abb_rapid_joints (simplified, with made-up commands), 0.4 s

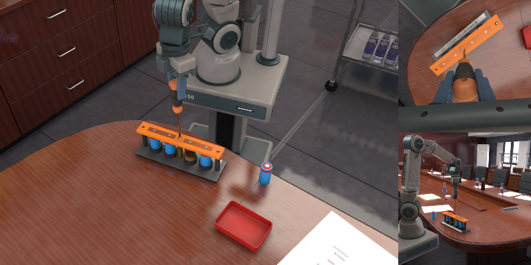R joints 42 1 43 114 -1 65 39, 436 3 1036, 0 0 -100, 61 79 0, 31. Torso joints 441. Camera 1170 320 1682, -67 -23 -71, -33 94 0
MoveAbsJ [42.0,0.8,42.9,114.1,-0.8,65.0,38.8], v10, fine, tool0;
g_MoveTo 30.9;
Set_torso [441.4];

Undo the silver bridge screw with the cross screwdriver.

MoveAbsJ [39.7,0.2,40.4,114.7,-1.0,64.8,94.1], v30, fine, tool0;
g_MoveTo 21.5;
